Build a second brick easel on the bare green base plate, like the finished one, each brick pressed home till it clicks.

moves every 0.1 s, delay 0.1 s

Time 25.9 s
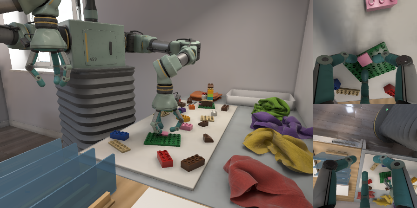C514 R425519405500600500574500567047t500469646i527516647m473516647e360480387 L510571433500600500599500486038t500527632i524487633m477487632e541495495

Li490506500m510506500
Lt500491500i494504500m509505500
Lt500499498i494503496m505503496
Lt500501500i497501500m502501500
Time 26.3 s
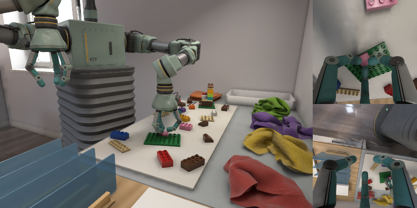C514 R425519405500600500574500567047t500469646i527516647m473516647e360480387 L510571433500600500599500486015t500515632i514492632m487493632e541495494

Lt500501500i497502499m503501499
Lt500494496i491505494m510505494
Lt500499500i499500500m501500500
Lt500495498i494504497m506503497
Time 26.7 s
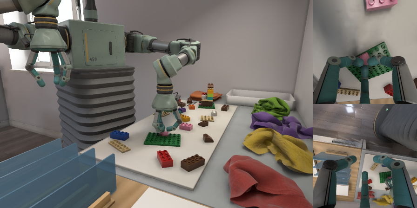C514 R425519406500600500574500567047t500469646i527516647m473516647e360480387 L510571433500600500599500486005t500513630i508495629m493496628e541495494

Lt500501503i504498504m495497504
hold
L499499502
hold
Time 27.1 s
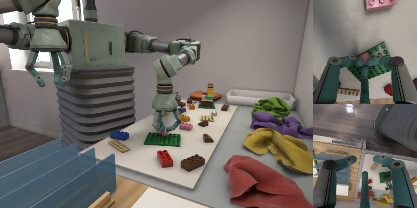C514 R425519405500600500574500567047t500469646i527516647m473516647e360480387 L510571433500600500599500486011t500514632i511494632m489493632e541495494

hold
L500500501
L500502501
L500504501
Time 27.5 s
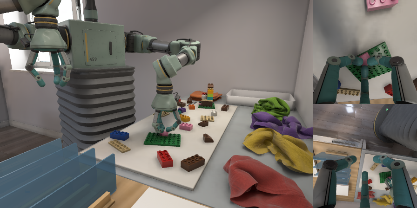C514 R425519406500600500574500567047t500469646i527516647m473516647e360480387 L510571433500600500599500486012t500514632i512494632m488493632e540496494

L500504501
L500504501
L500505501
L500507502
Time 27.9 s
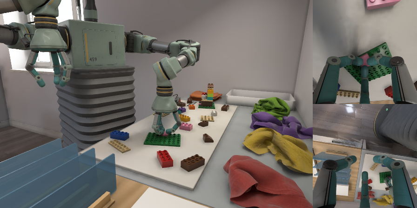C514 R425519406500600500574500567047t500469646i527516647m473516647e360480387 L510573433500600500599500486011t500514632i512494632m488493632e540497494

L500509502
L500510502i501499501m499500501
L500509502
L500509502t500501502
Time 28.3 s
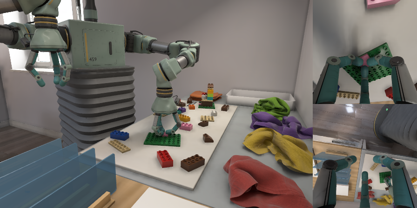C514 R424519406500600500574500567047t500469646i527516647m473516647e360480387 L510574433500600500599500486011t500513631i512494631m488493631e540498494

hold
Lt500499501i498501500m502502500
Lt500497499i495502498m504503498
Li494503497m505504497
L500507503i497502499m503502499
